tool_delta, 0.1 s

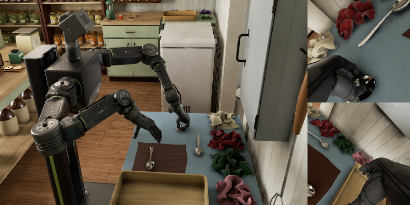R -47 692 1000, 0 100 0, 99 0 -13, 81, tips 13 -10 103, 18 89 104, 3 90 105, -11 90 102, -24 88 86. L 123 902 1383, -24 97 2, -97 -24 8, 2, tips 14 -34 102, 19 -48 104, 5 -49 103, -8 -35 49, -18 -34 45. Base. Camera 1675, -1 47 88, 100 3 0

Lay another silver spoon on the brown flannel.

R500500500 L500495497480500500498t501490497i499505499m499504498r500500500l500499499 B500500500
